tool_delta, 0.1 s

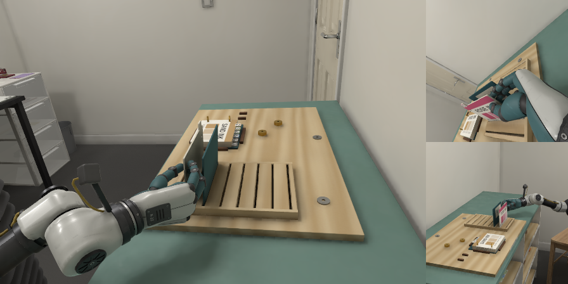R -79 290 503, 17 0 98, 98 8 -17, 4, tips 15 37 124, 24 57 125, 7 55 125, -10 40 66, -21 39 60. Base. Camera 404, -4 43 90, 100 9 0

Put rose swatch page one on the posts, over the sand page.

R500500500500500500496t500503500i500496500m500496500r500500500l499500500 B500500500
